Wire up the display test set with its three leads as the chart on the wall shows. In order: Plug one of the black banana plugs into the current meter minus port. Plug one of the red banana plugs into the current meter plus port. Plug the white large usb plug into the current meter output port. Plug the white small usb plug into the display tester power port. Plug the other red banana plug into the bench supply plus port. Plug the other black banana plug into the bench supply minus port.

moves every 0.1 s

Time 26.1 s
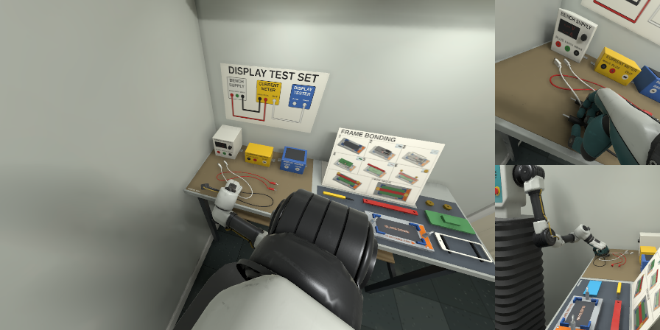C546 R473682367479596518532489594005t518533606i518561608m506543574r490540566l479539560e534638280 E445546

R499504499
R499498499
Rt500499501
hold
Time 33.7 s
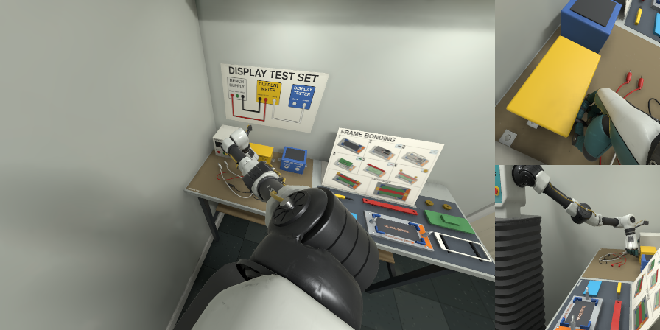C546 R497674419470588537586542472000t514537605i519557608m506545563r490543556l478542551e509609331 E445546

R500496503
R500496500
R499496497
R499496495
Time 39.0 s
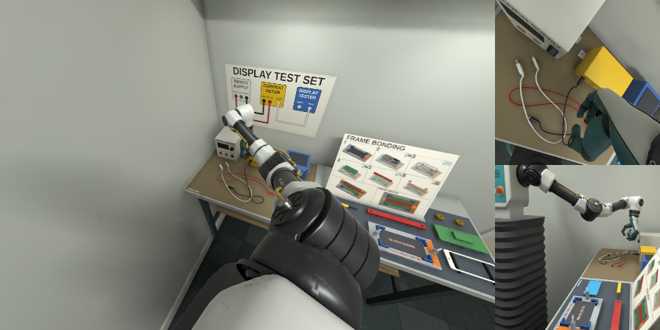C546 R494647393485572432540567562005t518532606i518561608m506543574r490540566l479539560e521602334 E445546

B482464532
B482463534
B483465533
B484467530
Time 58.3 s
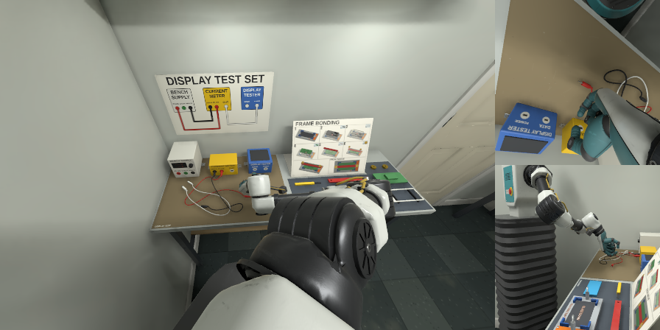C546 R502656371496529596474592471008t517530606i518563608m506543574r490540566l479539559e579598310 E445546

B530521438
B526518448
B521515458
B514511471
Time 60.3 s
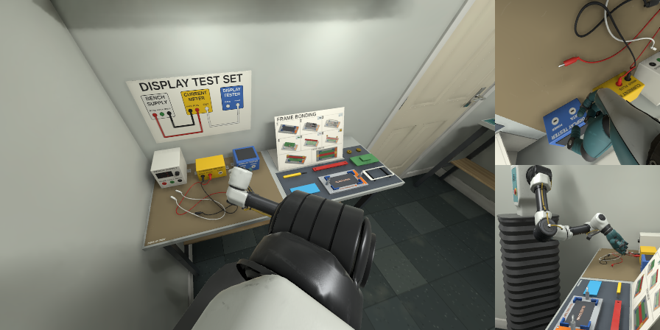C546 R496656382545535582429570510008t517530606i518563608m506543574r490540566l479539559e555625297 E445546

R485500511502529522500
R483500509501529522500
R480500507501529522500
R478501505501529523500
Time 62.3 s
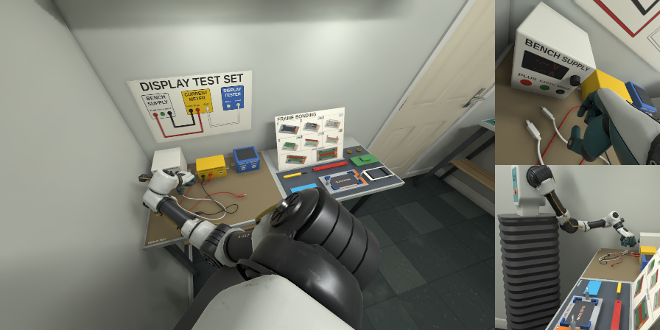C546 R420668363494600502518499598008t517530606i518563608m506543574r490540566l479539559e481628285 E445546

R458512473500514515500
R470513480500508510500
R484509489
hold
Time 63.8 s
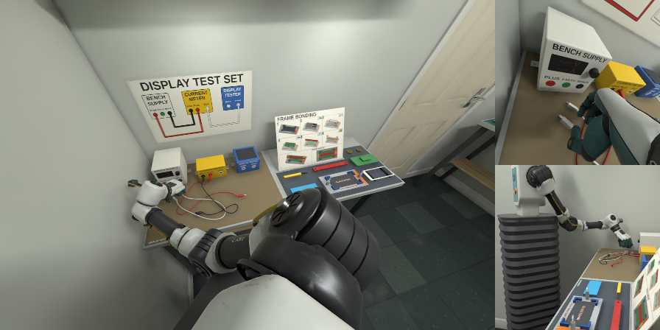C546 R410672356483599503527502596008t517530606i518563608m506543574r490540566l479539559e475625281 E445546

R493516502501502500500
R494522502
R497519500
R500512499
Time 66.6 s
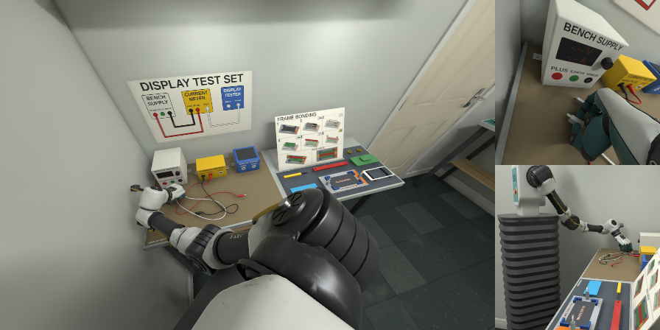C546 R408681357483599504529501596000t518535606i519555608m507544565r490540558l479540553e473623283 E445546

R500486500m500501498l500501498
R503475500500501501500m500501498r499501499
R514467501499505501500
R528466502498511501500
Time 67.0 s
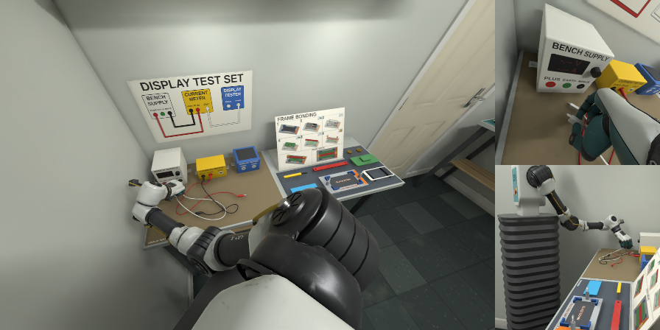C546 R411673358482598504532502595000t518536606i519555608m507544563r490541557l478541551e474624282 E445546

R542472504497516502500m500501499r500501499l500501499
R549481505497519502500
R555488505497521502500
R556490504497521502500
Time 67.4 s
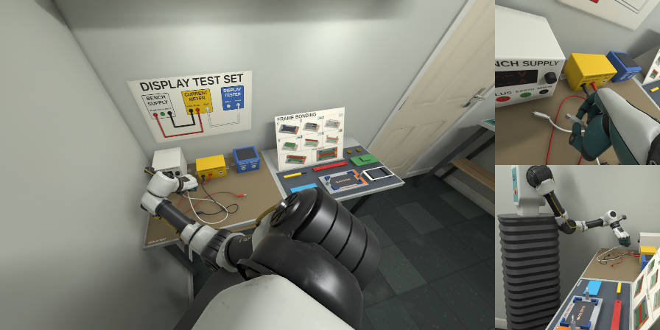C546 R428666360480598505554507584000t518536606i519555608m507545562r490542556l478542551e481629282 E445546

R557492504497519501500
R557494503498516501500
R557496502499513500500
R557498501499511499500
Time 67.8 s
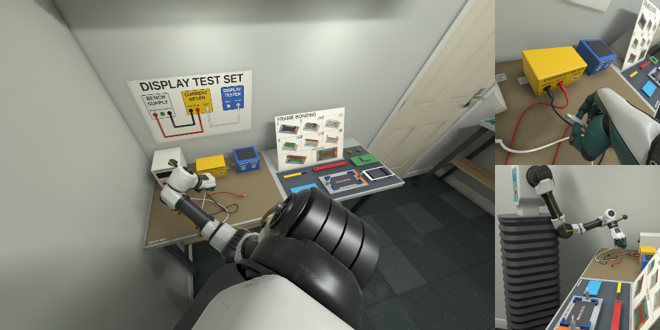C546 R449664361480598506569510571000t518536606i519555608m507545562r490542556l478542551e494634284 E445546

R557499500500510499500
R556501500500508499500
R556501500501508499500
R556501500500507498500
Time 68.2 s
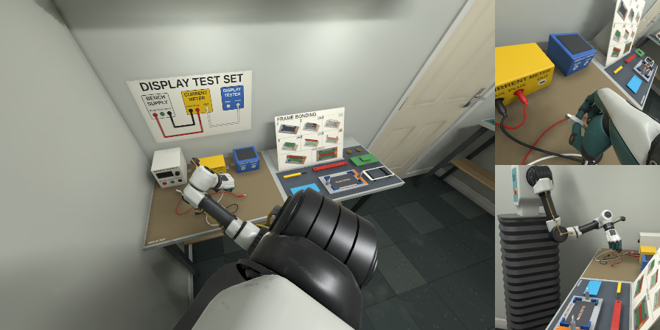C546 R470665362481598509577509563000t518536606i519555608m507545562r490542556l478542551e512637286 E445546

R556502501500507498500
R555503502500507498500
R555503504501507498500
R555504505501507498500
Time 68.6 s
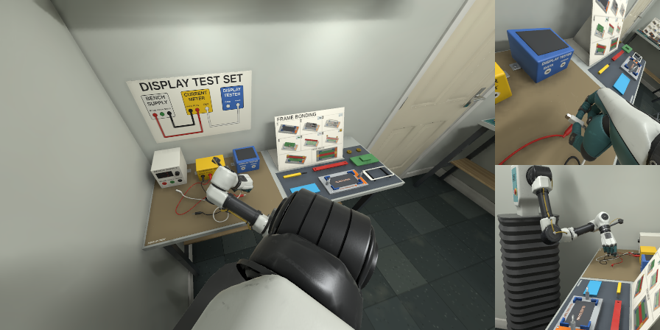C546 R491667364484598511582507556000t518536606i519555608m507545562r490542556l478542551e534635291 E445546

R554505507501507498500
R553505509501506498500
R553506511501506498500
R553507512501506497500
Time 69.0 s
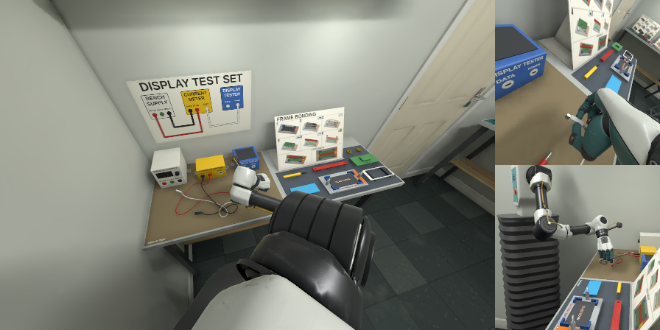C546 R512670367487598514587504549000t518536606i519555608m507545562r490542556l478542551e558623299 E445546

R551509515501507498500
R543510519500507500500
R517512525498509504500
R487512528497510509500
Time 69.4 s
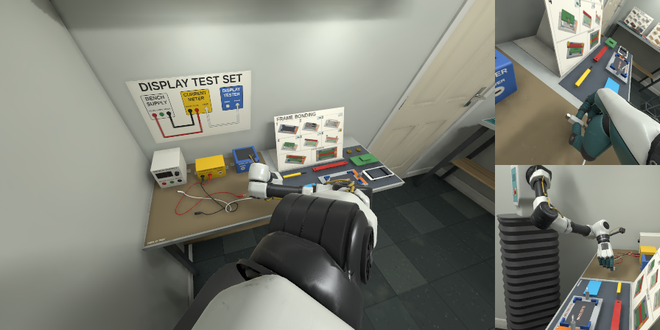C546 R524674375487598514591506540000t518536606i519555608m507545562r490542556l478542551e570606309 E445546

R461512526496510512500
R451510520496509513500
R448508512497508513500
R450507506498507512500
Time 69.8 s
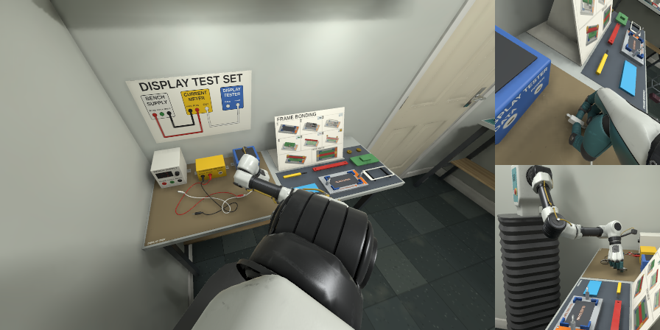C547 R507678382472595512593524528000t518536606i519555608m507545562r490542556l478542551e553619309 E445546

R460507502498506509500
R471507500499504506500
R485505499
hold
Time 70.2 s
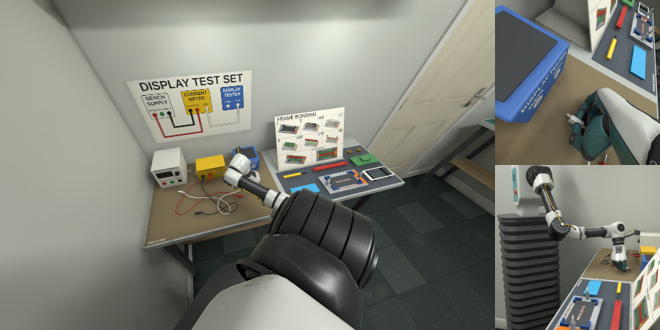C546 R497681383466593512592531524000t518536606i519555608m507545562r490542556l478542551e541625308 E445546

hold
hold
R500500499t500508496i501493496
R502500499t500501500i500499500
R504499500500500497500t500498500i500502500
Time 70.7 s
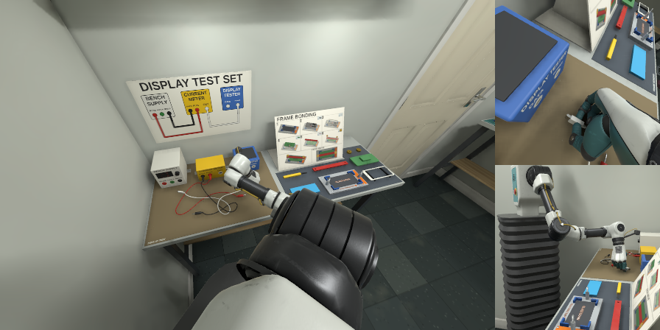C546 R497681383466593512592531524000t517535606i519555608m507545562r490542556l478542551e541625308 E445546

R507499500501500493500t500495500i499505500
R507498500502500489500t500492501i499510500m500499503r500499502l500499501
R507498500502500487500t500493501i499510499m500498507r500497503l501498505
R507497500502500488500t500498500m500498507r500499506l500499504
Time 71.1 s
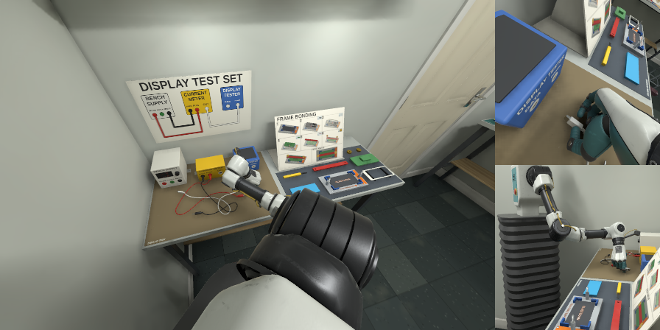C547 R500681383477596514595519524011t517528607i518564608m507544566r490541558l478541552e537627307 E445546

R507497501502500489500i500502500m500499507r500500504l501498504
R505494500502500491500i500499500m500500505r500499503l501499504
R502490499501500492500r500500502l501499504
R498486498498502492500i500499500r500500502
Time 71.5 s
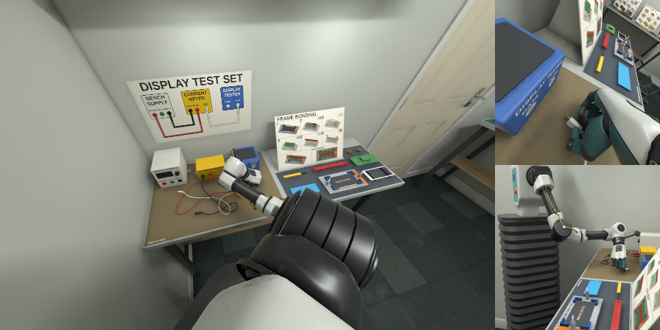C547 R502679383489598515597507525011t517528607i517566607m507543573r490539563l479539558e533629306 E445546

R494485498495504491500m500500501r500500502
R490489497493506492500r500500502l500500501
R489493496494505493500
R493496496496503495500r500501501
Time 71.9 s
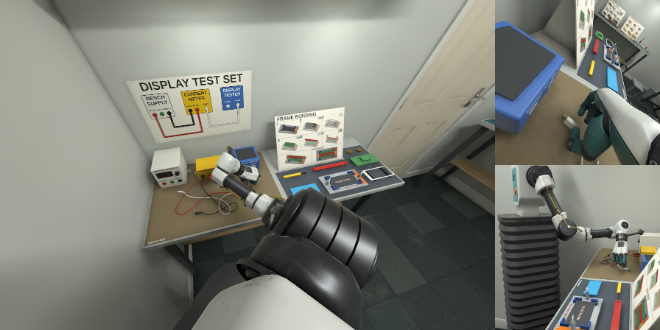C547 R500675382500600509598499519011t517529607i518566607m507543574r490540565l479539559e523629308 E445546

R497498497
hold
hold
hold
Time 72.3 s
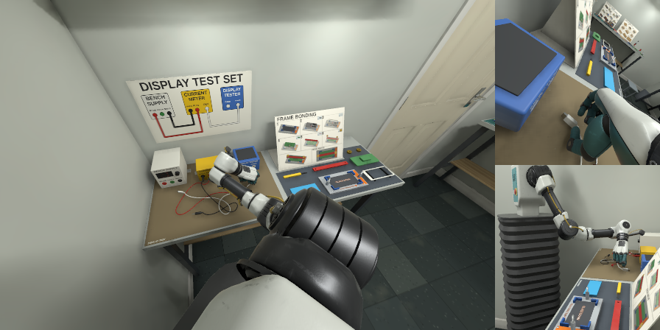C547 R500675382502600507598497518011t517529607i518566607m507543574r490540566l479539560e520629308 E445546

R500500500500504494500t500505500i500495500
R499502500500508487500
R498503500500511483500i501495500
R498503499500510482500i500496500
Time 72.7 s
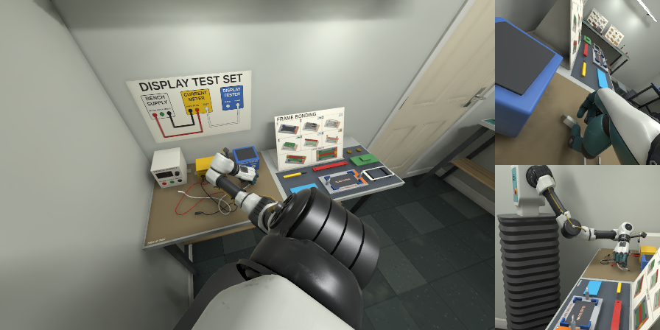C547 R500676382515599506598485510004t517533607i518561608m507543574r490540566l479539560e511627309 E445546

R498502500500510482500t500501500
R498502499500509483500t500502500
R498503499500507489500t500500499i500498499
R500505498t501503498i501495498m500500498r500500498l500500498
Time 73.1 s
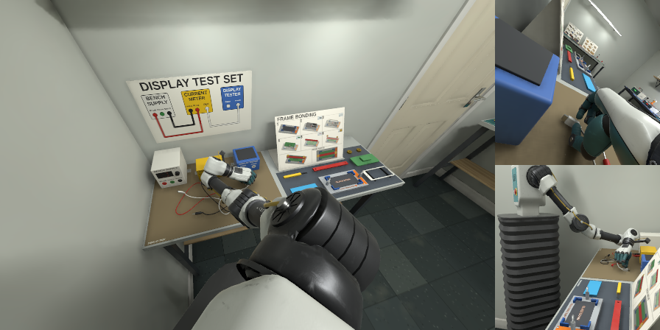C547 R500678382535593503593465499001t517535606i518558608m507543574r490540566l479539560e497621313 E445546

R503504498501501500500t500500499i500499499m499500500r500500501l501500500
R506501498501499504500t500503499i500498499m500500499r500500499l500500499
R509500498501500509500t499500501i499504502m500500502r500500501l500500501
R510501498500500515500t500500501i499504503
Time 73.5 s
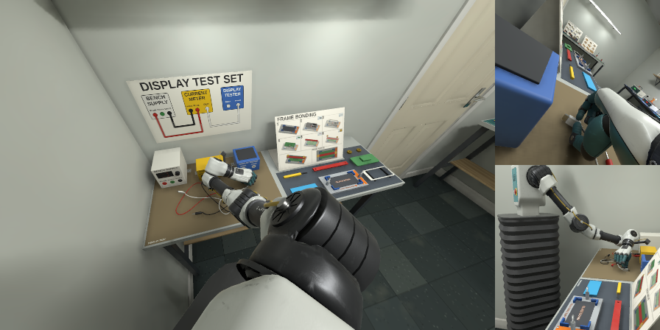C546 R502679382532595504595468498000t517537605i519556606m507543573r490540565l479539559e499623312 E445546

R509501499500500518500t500499501i499505503
R507500499500499519500i499502502
R505500499500500518500i500499500
R504501498500500516500t500498501
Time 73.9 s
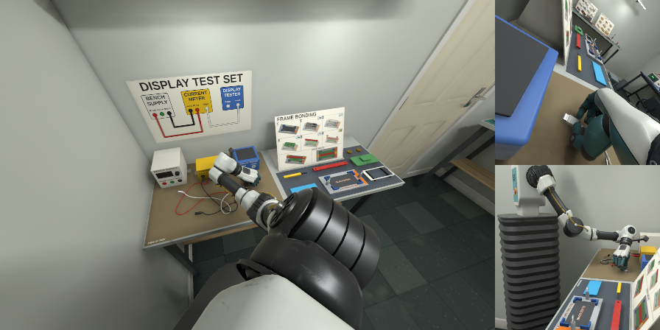C547 R503680382509599504600491498000t517536606i518560609m507543575r490540566l479539560e514626311 E445546

R503500498500500511500
Ri500499499
Rt500499502
R500500499
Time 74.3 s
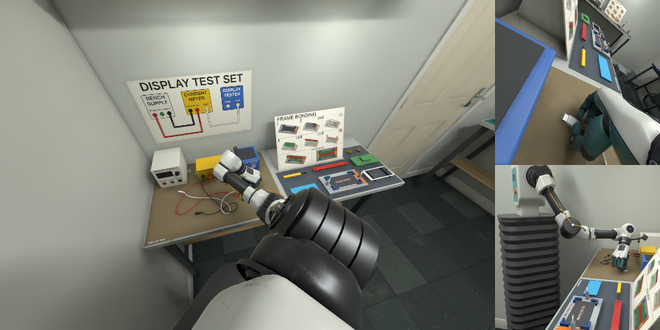C546 R503680382499600504600501498000t518535606i518559608m507543575r490540566l479539560e520626312 E445546

hold
R500500497500500499500
R500500494500499497500
R499500490500499496500
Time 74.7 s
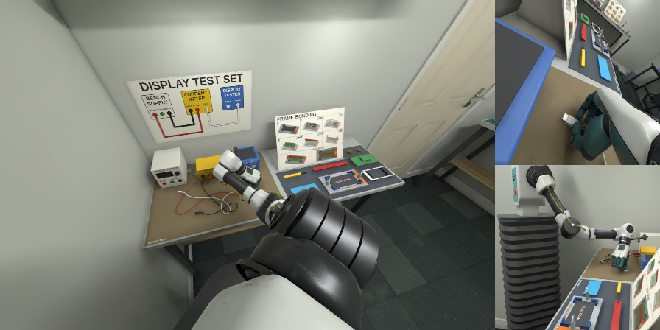C546 R504680382501600504600500498000t518536606i518559608m507543575r490540566l479539560e520627311 E445546

R498501488
R497502489t499498502
R497504491
R497505494
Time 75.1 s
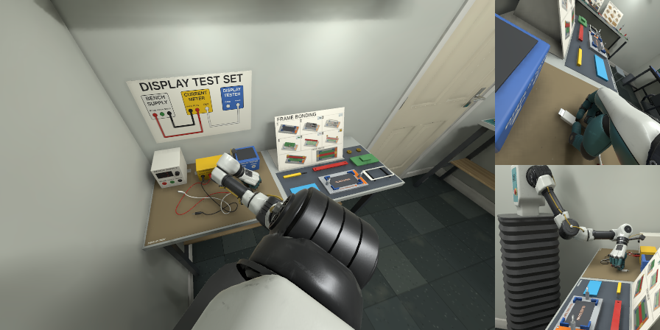C546 R503680379503600504600497499000t518537606i518559608m507543575r490540566l479539560e519628309 E445546

R498507496t498497503
R499507497t498496503
Rt498495504
Rt500498501
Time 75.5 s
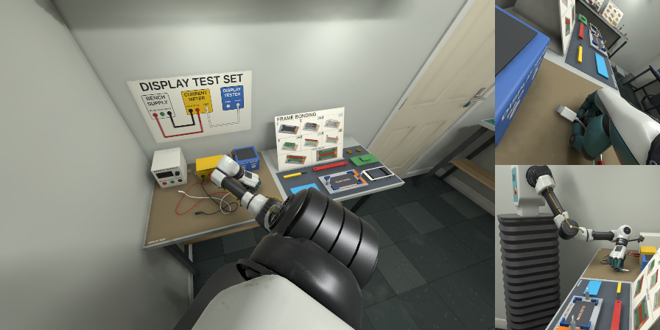C546 R503682378503600504600497499000t517536606i518559608m507543575r490540566l479539560e519628308 E445546

hold
hold
Rt501503500i501495500
Rt501504500
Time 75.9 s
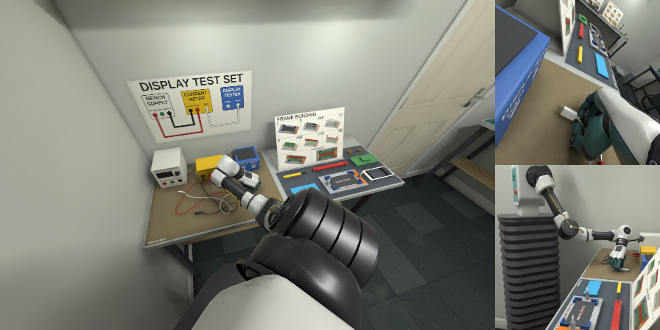C546 R502682378503600504600497499000t517536606i518557608m507543575r490540566l479539560e519629308 E445546

hold
Ri499502500
Rt500503500
hold
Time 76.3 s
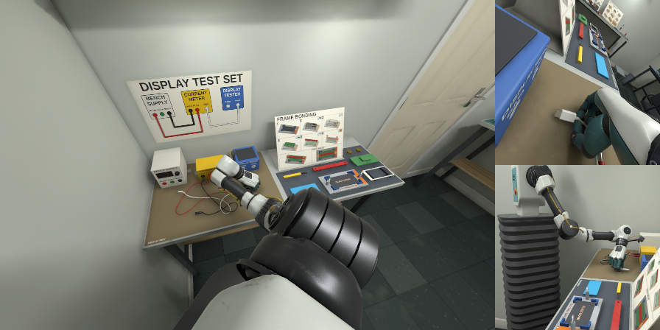C546 R502682378503600504600497499000t517540606i519556607m507543575r490540566l479539560e519629308 E445546

Rt500503501
Rt500503501i500501501
Rt500503501
Rt500503500
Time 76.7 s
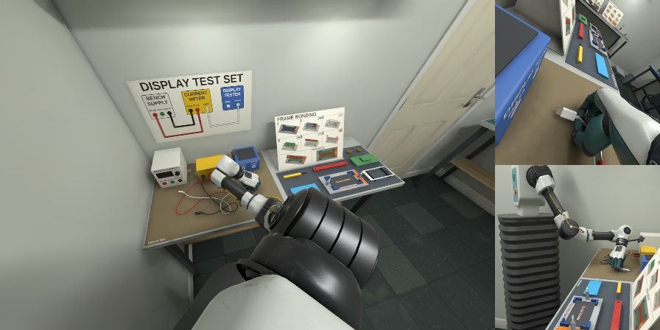C546 R502682378503600504600497499000t517543606i519557608m507543575r490540566l479539560e519629308 E445546

Rt500500499i500499499m500500499
Rt501505496i501494497m500500497r500500498l500500498
Rt502509494i502490495r500500497l501500497
Rt502510494i502489495m500500497
